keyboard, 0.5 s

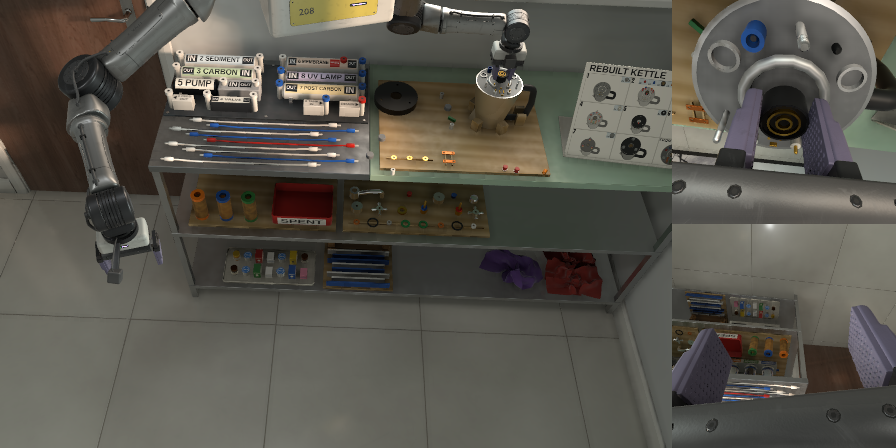R -400 1091 708, 0 100 0, -97 0 -26, 94. L 550 1249 1520, 0 100 0, 100 0 -3, 34. Base. Camera 1456, 2 80 59, 100 -2 0

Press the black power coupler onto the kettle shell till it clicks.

L> f5 s1 x6
